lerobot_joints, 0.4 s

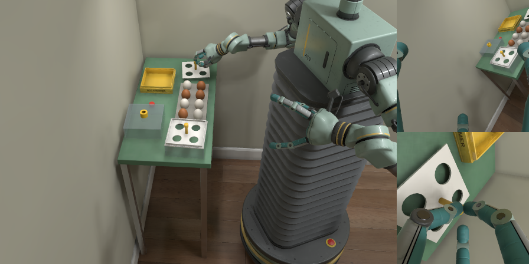R joints -31 32 27 116 22 -67 98, 307 -611 87, 53 -57 -63, 0 -74 67, 18, tips 0 -8 147, 7 5 147, -30 17 147. L joints -6 65 35 136 -79 63 -138, 366 249 483, 51 -83 -21, -86 -48 -17, 142, tips 0 82 147, 71 -41 147, -71 -41 147. Torso joints 481. Base. Camera 836 913 1217, -23 -67 -71, -94 34 -1
{"right_j1.pos": -31.4, "right_j2.pos": 32.4, "right_j3.pos": 27.3, "right_j4.pos": 115.6, "right_j5.pos": 22.2, "right_j6.pos": -67.4, "right_j7.pos": 98.4, "right_grip.pos": 13, "right_thumb_x.pos": 0.0, "right_thumb_y.pos": -8.3, "right_thumb_z.pos": 146.6, "right_index_x.pos": 7.2, "right_index_y.pos": 4.8, "right_index_z.pos": 147.1, "right_middle_x.pos": -29.7, "right_middle_y.pos": 17.2, "right_middle_z.pos": 146.8, "left_j1.pos": -5.9, "left_j2.pos": 64.8, "left_j3.pos": 35.2, "left_j4.pos": 136.0, "left_j5.pos": -79.4, "left_j6.pos": 62.6, "left_j7.pos": -137.8, "left_grip.pos": 100, "left_thumb_x.pos": 0.0, "left_thumb_y.pos": 82.0, "left_thumb_z.pos": 146.6, "left_index_x.pos": 71.1, "left_index_y.pos": -41.0, "left_index_z.pos": 146.5, "left_middle_x.pos": -71.1, "left_middle_y.pos": -41.0, "left_middle_z.pos": 146.5, "t1.pos": 481.4, "forward.pos": 0.0, "left.pos": 0.0, "turn_left.pos": 0.0}

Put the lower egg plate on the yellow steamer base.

{"right_j1.pos": -29.1, "right_j2.pos": 32.3, "right_j3.pos": 25.3, "right_j4.pos": 110.0, "right_j5.pos": 19.3, "right_j6.pos": -62.7, "right_j7.pos": 97.2, "right_grip.pos": 13, "right_thumb_x.pos": 0.0, "right_thumb_y.pos": -8.4, "right_thumb_z.pos": 146.4, "right_index_x.pos": 6.5, "right_index_y.pos": 4.4, "right_index_z.pos": 146.8, "right_middle_x.pos": -29.9, "right_middle_y.pos": 17.1, "right_middle_z.pos": 146.7, "left_j1.pos": -5.9, "left_j2.pos": 64.7, "left_j3.pos": 35.3, "left_j4.pos": 136.1, "left_j5.pos": -79.4, "left_j6.pos": 62.7, "left_j7.pos": -137.8, "left_grip.pos": 100, "left_thumb_x.pos": 0.0, "left_thumb_y.pos": 82.0, "left_thumb_z.pos": 146.6, "left_index_x.pos": 71.1, "left_index_y.pos": -41.0, "left_index_z.pos": 146.5, "left_middle_x.pos": -71.1, "left_middle_y.pos": -41.0, "left_middle_z.pos": 146.5, "t1.pos": 481.4, "forward.pos": -0.1, "left.pos": -0.1, "turn_left.pos": 0.0}
